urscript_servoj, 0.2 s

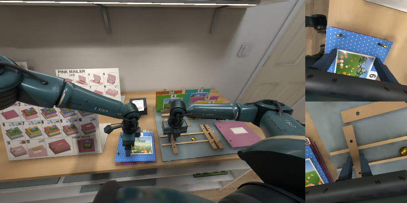R joints 62 59 -80 120 -109 86 -105, 369 -233 27, 0 -1 -100, -24 -97 1, 19. L joints 111 -7 -131 92 -69 57 158, 406 -14 44, 5 15 -99, 96 -27 0, 94. Torso joints 370. Base. Camera 111 -29 512, 75 -27 -61, -34 -94 0
servoj([1.0873, 1.0265, -1.3929, 2.1031, -1.9050, 1.4972, -1.8356]) # right
rq_move(211) # right
servoj([1.9319, -0.1141, -2.2947, 1.6075, -1.2037, 0.9924, 2.7635]) # left
rq_move(37) # left
set_torso([0.370])
set_base([0.000, 0.000, 0.0000])

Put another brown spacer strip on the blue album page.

rq_move(255) # right
servoj([1.9201, -0.1241, -2.3042, 1.5988, -1.2110, 0.9879, 2.7678]) # left
rq_move(60) # left
set_base([0.000, 0.000, 0.0002])
